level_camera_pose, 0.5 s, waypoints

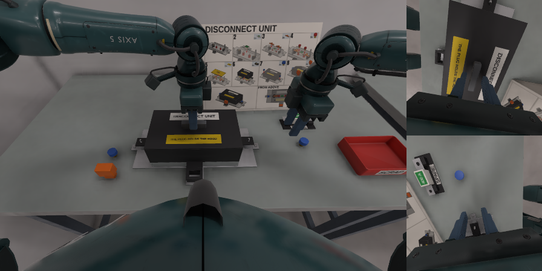R 243 343 321, 0 100 0, 1 0 -100, 32. L -27 334 338, 0 100 0, -2 0 100, 34. Base. Head 0 50. Camera 458, 0 77 64, 100 0 0
R561586330500600500501500400032 L493583334500600500498500600034 B500500500 E500500

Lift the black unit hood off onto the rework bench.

L493587334500600500498500600034
